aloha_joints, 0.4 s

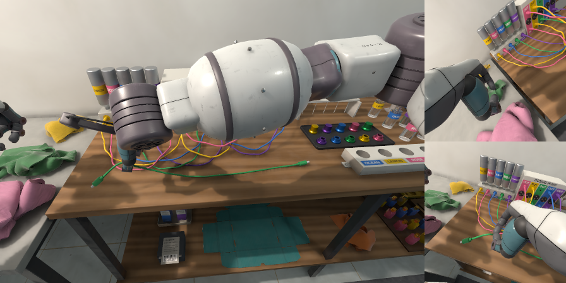R joints 135 22 -99 121 53 -71 116, 640 179 897, 0 36 -93, 100 -1 -1, 0, tips 23 50 135, 28 65 136, 9 56 78. L joints 147 86 -104 113 82 -61 20, 683 479 940, 0 0 -100, -99 17 0, 5, tips 24 -40 133, 27 -76 136, 9 -54 93. Torso joints 292. Base. Head -5 38. Camera 261 -6 1253, 78 -6 -62, -8 -100 0
[2.565, 1.500, -1.822, 1.973, 1.426, -1.057, 0.352, 0.04, 0.024, -0.040, 0.133, 0.027, -0.076, 0.136, 0.009, -0.054, 0.093, 2.355, 0.382, -1.733, 2.109, 0.920, -1.248, 2.025, 0.00, 0.023, 0.050, 0.135, 0.028, 0.065, 0.136, 0.009, 0.056, 0.078, 0.292, 0.000, 0.000, 0.000, -0.080, 0.666]

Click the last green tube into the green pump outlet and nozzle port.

[2.556, 1.502, -1.799, 1.974, 1.431, -1.067, 0.350, 0.04, 0.024, -0.041, 0.133, 0.027, -0.076, 0.135, 0.009, -0.054, 0.093, 2.286, 0.297, -1.796, 2.038, 0.819, -1.283, 2.106, 0.00, 0.029, 0.077, 0.116, 0.034, 0.040, 0.117, 0.009, 0.056, 0.078, 0.286, 0.000, 0.000, 0.000, -0.079, 0.666]
